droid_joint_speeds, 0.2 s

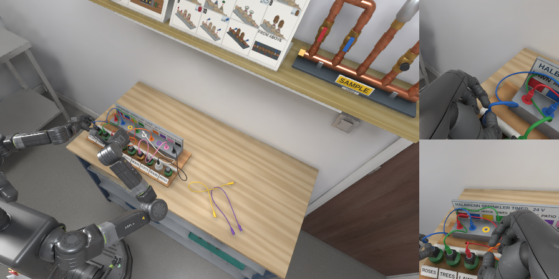R joints 67 32 -35 120 46 -91 87, 523 -78 1046, 21 63 -75, 96 -27 4, 1, tips 18 35 104, 18 60 105, 6 43 73, -10 40 65, -21 39 59. L joints 72 34 -64 111 23 -85 123, 604 95 951, 50 -50 -71, -71 -70 -1, 1, tips 20 -35 104, 19 -58 106, 6 -44 69, -10 -40 61, -22 -40 54. Torso joints 221. Base. Camera 26 -623 2035, 55 10 -83, 32 -94 10

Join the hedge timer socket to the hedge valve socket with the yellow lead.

[0.19, 0.17, -0.13, 0.00, -0.10, -0.15, -0.35, 0.96, 0.002, -0.010, 0.003, 0.001, 0.004, 0.003, -0.004, -0.001, -0.001, 0.004, 0.000, 0.000, -0.002, 0.000, 0.000, 0.00, 0.08, 0.05, 0.12, 0.05, -0.06, -0.01, 0.83, -0.005, 0.022, 0.007, -0.003, -0.011, 0.004, 0.000, 0.001, 0.024, 0.000, 0.000, 0.000, 0.000, 0.000, 0.000, 0.001, 0.000, 0.000, 0.00]
